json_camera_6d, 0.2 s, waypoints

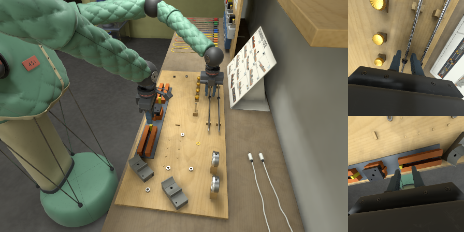R -95 8 890, 3 74 67, -14 67 -73, 30. L 188 -117 1133, 3 74 67, 99 8 -13, 26. Base. Camera 720, -3 -74 -67
{"right": {"position": [-0.095, 0.008, 0.890], "rotation": [0.990, 0.076, -0.122, -0.142, 0.666, -0.732], "gripper": 0.030}, "left": {"position": [0.188, -0.117, 1.133], "rotation": [0.148, -0.667, 0.730, 0.989, 0.079, -0.128], "gripper": 0.026}, "base": [0.000, 0.000, 0.000]}

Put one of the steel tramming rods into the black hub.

{"right": {"position": [-0.095, 0.008, 0.890], "rotation": [0.990, 0.070, -0.122, -0.138, 0.668, -0.731], "gripper": 0.030}, "left": {"position": [0.189, -0.114, 1.137], "rotation": [0.142, -0.667, 0.731, 0.989, 0.070, -0.128], "gripper": 0.026}, "base": [0.000, 0.000, 0.000]}
